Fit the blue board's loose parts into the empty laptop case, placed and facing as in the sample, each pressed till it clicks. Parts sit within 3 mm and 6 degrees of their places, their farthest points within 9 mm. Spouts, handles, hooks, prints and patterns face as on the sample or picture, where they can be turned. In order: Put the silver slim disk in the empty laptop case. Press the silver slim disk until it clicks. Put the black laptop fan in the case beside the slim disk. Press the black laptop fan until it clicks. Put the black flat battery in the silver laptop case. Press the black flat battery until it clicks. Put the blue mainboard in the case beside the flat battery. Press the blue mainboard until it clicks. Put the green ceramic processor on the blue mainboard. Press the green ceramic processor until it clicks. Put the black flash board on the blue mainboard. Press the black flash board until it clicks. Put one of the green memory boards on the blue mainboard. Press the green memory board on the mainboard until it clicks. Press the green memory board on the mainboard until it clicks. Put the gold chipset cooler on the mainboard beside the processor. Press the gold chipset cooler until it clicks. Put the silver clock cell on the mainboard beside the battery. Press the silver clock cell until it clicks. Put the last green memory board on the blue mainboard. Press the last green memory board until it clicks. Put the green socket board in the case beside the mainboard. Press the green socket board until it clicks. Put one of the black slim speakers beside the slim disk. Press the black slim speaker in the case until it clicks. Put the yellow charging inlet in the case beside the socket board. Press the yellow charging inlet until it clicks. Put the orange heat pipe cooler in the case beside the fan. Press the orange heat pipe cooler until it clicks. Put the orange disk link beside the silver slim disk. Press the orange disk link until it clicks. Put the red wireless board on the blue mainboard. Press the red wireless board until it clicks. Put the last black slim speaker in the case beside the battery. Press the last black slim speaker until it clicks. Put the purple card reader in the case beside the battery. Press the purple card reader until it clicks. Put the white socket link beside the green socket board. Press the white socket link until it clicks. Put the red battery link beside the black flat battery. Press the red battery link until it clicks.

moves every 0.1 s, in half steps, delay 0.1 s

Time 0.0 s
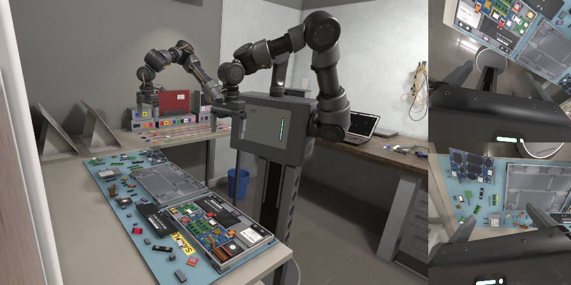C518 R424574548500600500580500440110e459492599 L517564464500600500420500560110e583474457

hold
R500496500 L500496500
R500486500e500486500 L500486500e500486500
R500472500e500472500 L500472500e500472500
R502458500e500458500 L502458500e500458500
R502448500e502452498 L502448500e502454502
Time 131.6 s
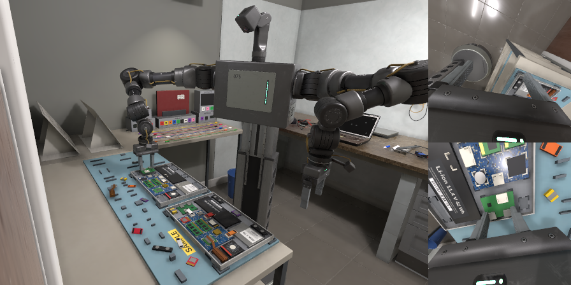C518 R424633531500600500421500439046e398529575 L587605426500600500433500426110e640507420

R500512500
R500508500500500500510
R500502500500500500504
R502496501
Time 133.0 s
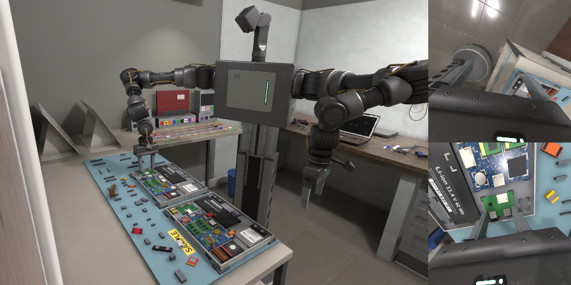C518 R424633530500600499421500439050e398530575 L587605426500600500433500426110e640507420

R513500479
R507508488
R504516495
R500522500
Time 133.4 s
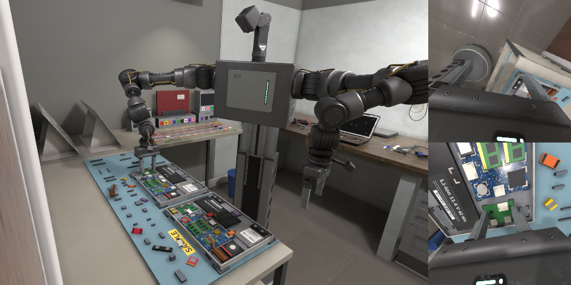C518 R426634527500600499421500439050e398531570 L587606426500600500433500426110e640507420

R500522500
R500526500e500506489
R500532500
R499534502
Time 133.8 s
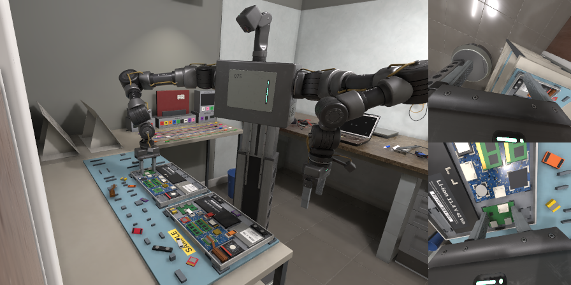C518 R427636527500600499420499439050e398531569 L588605426499600500433500426110e640507420

hold
hold
hold
R500520500
R500506500
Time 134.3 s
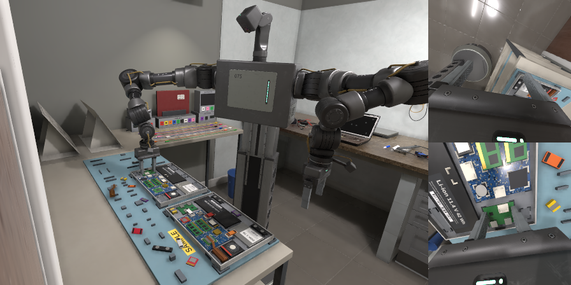C518 R427636527500600500420500439050e398531568 L588606426499600500433500426110e640507419

R500498500
R499488502498500499522
R496472505
R492460514500502500500
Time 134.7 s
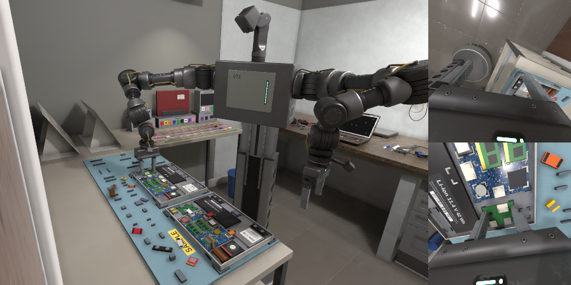C518 R426635527500600499420500439052e398531569 L587605426500600500433500426110e640507420

R476468538500506500500
R459482563500510500500
R442494591500516500500
R431500608500518500500
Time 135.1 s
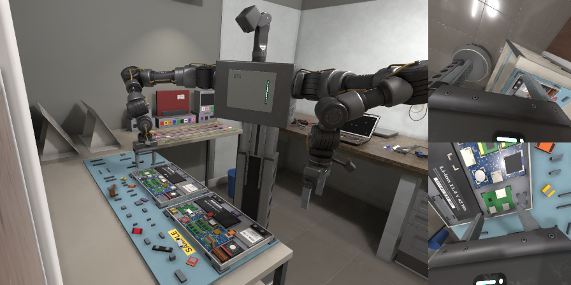C518 R422629534500600499418500442072e398527581 L588606426500600500433500426110e640507420

R428502615502518501500
R433500609502518501500
R447506584502514501500
R464512557500510500500
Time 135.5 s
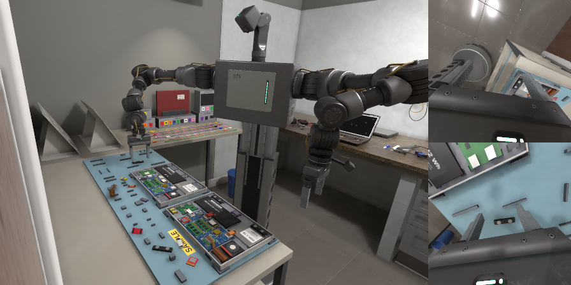C518 R408629556500600500412500453072e405525606 L587605426500600500433500426110e640507420

R480514529
R491514512
hold
hold
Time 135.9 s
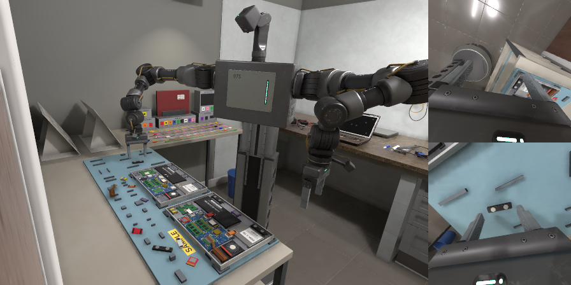C518 R403631563500600500410500457072e408524611 L587605426500600500433500426110e640507420

hold
R502506501
R502514501
R500524500
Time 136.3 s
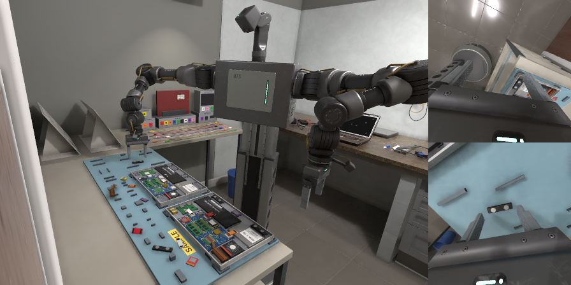C518 R403633564500600500410500457072e408524611 L587605426500600500433500426110e640507420

R501532498
R500528500
R500518500
R500508500
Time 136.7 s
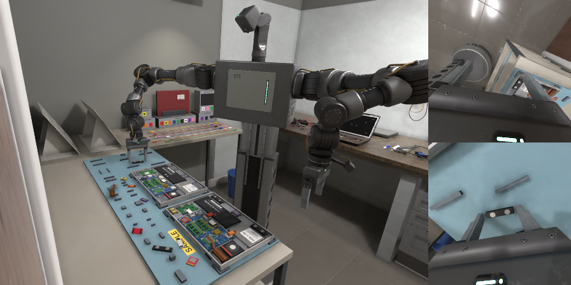C518 R403638563500600500410500457072e406525608 L587605426500600500433500426110e640507420

hold
hold
R500500500500502500481
hold
hold
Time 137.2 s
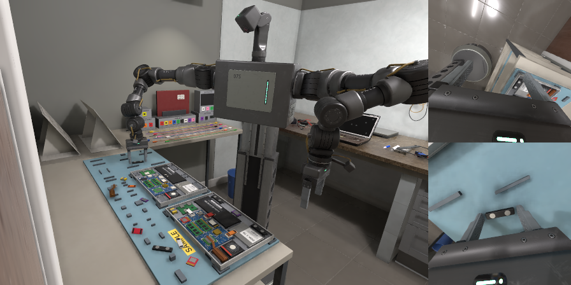C518 R403639563500600500410500457069e406525607 L587605426500600500433500426110e640507420

hold
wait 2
R500492500
R502480501
R505460498500498500500
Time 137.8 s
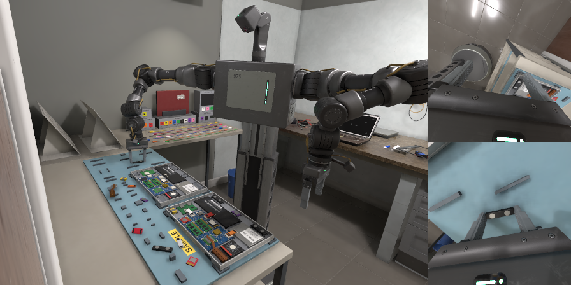C518 R403638563500600500409500458061e406525607 L587605426500600500433500426110e640507420

R512448492500492500500
R536454474500478500500
R564470454502462501500
R592486431502446501500
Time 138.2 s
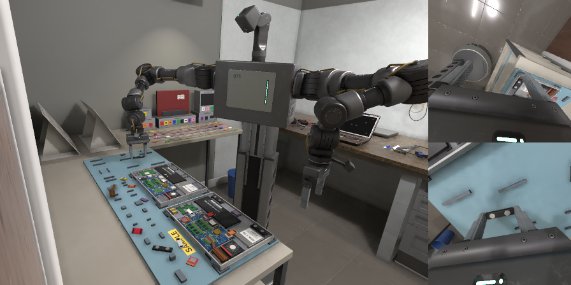C518 R406630561500600499412500452061e408524611 L587605426500600500433500426110e640507420

R608496418501436498500e460516391
R620500410501430498500e458524358
R620498410500428500500e465526331
R626500411501426498500e479534304
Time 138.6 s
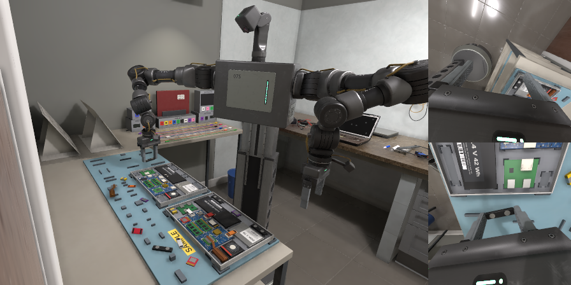C518 R426628546500600500439500421061e401527591 L587605426500600500433500426110e640507420

R625500410499428497500e502534290
R625500410500428500500e527536272
R625500408500428500500e556532268
R625500410500428500500e583526281
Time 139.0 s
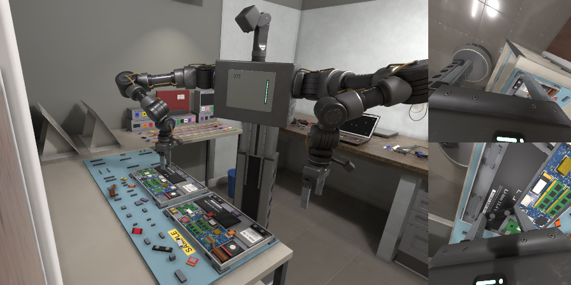C518 R451628528500600500486500401061e400534550 L587605426500600500433500426110e640507420

R625500410501428498500e605502297
R621498413499428497500e619490321
R613500416498432499500e618494358
R593506434500446500500e594510404
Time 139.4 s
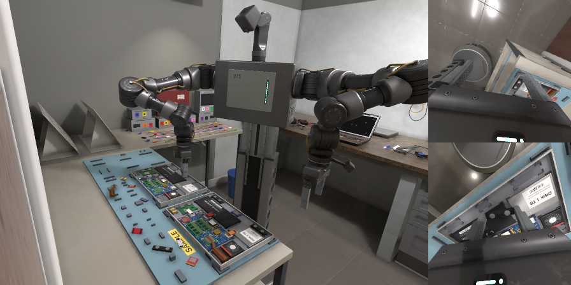C518 R475628510500600500535500406061e419535509 L587605426500600500433500426110e640507420

R566514453500462500500e566514442
R533520477499480497500
R513518490
R501512498
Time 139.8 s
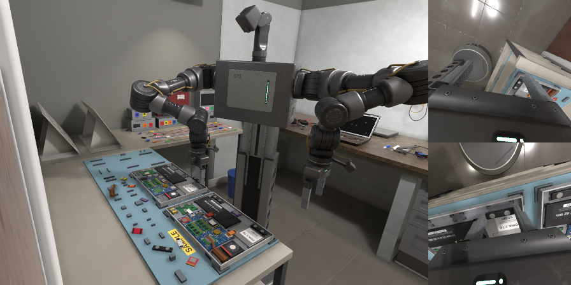C518 R490630500500600500560500420061e434538495 L588606426500600500433500426110e640507420

R499504502500500500500
R500500500
hold
hold
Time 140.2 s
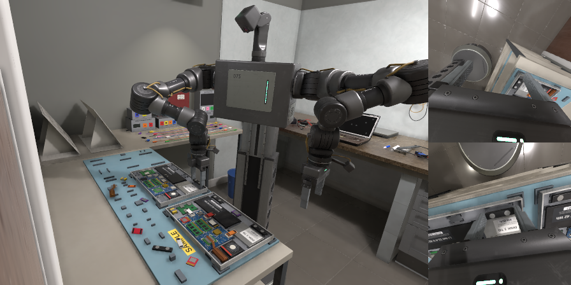C518 R490632500501600500561500421061e434539495 L587605426500600500433500426110e640507420

R499502502499500504500
R499504502496500505500
R502510501
R502516501499500504500
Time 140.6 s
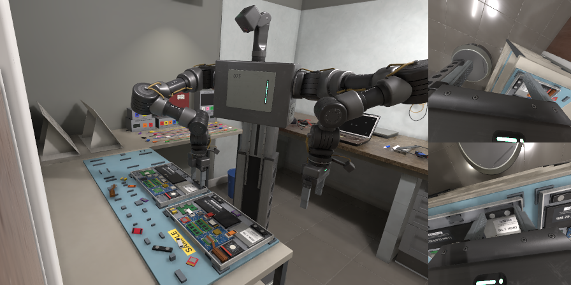C518 R490632500499600499561500421061e436539494 L587605426500600500433500426110e640507420

R500516500
R499512502499500502510
R499506502500500500504
R500500500
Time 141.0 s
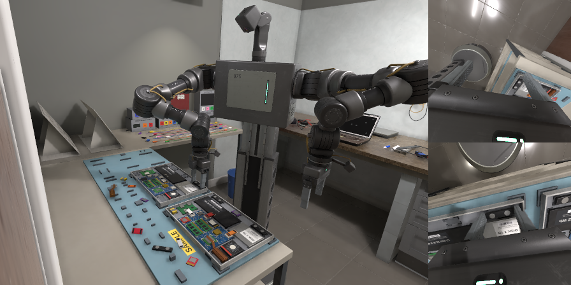C518 R490635500497600498561500420061e437542493 L587605426500600500433500426110e640507420

R500492500
R500486500
hold
hold
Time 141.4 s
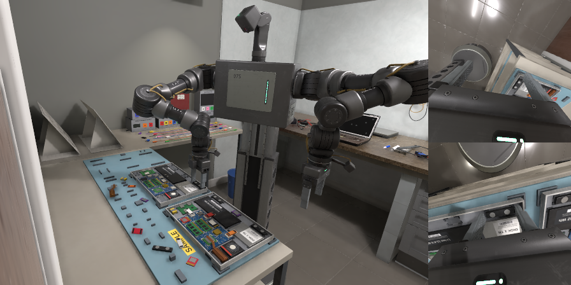C518 R490634500497600498561500421065e437541493 L587605426500600500433500426110e640507420

hold
R500500500500500500481
hold
hold
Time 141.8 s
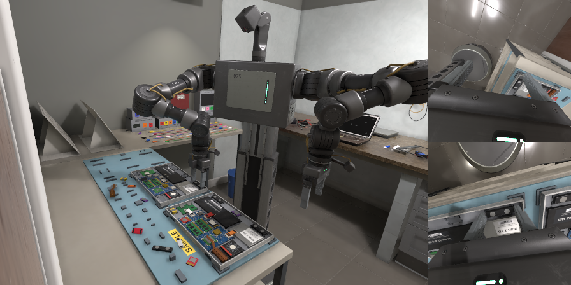C518 R490634500497600498561500421055e437541493 L587605426500600500433500426110e640507420

hold
hold
R500500500501500498500
R500504500501500496500
R500510500
